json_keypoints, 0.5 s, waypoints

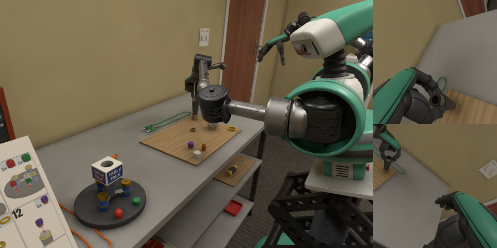R 396 -377 300, 0 0 -100, 100 0 0, 96, tips 15 -12 123, 21 106 124, 4 106 125, -13 107 122, -28 104 102. L 644 -107 122, -1 0 -100, -77 64 0, 22, tips 15 -26 124, 24 -62 125, 6 -64 125, -10 -40 63, -21 -39 57. Base. Camera 21 890 496, 51 -76 -40, -82 -57 4
{"right": {"points": [395.9, -376.5, 419.9, 337.7, -376.5, 300.0, 453.7, -376.5, 299.9], "thumb": [15.0, -12.0, 123.1], "index": [21.1, 105.6, 124.2], "middle": [3.9, 106.3, 125.3], "ring": [-12.5, 106.7, 121.6], "little": [-28.2, 104.3, 102.2]}, "left": {"points": [644.5, -106.8, 241.8, 627.6, -93.9, 121.9, 659.8, -120.5, 121.8], "thumb": [15.1, -26.5, 124.0], "index": [23.7, -62.0, 125.0], "middle": [6.2, -64.4, 125.0], "ring": [-9.8, -40.1, 63.3], "little": [-21.0, -39.3, 57.0]}, "base": [0.0, 0.0, 0.000]}

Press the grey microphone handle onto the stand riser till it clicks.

{"right": {"points": [395.5, -376.3, 420.1, 337.5, -376.3, 300.1, 453.5, -376.3, 300.1]}, "left": {"points": [639.1, -81.9, 284.4, 627.9, -74.1, 164.5, 648.6, -90.8, 164.4], "thumb": [16.2, -42.8, 119.2], "index": [22.6, -54.3, 122.4], "middle": [6.2, -55.4, 122.0], "ring": [-9.7, -40.2, 58.9], "little": [-20.8, -39.3, 54.1]}, "base": [-0.1, -0.1, 0.000]}
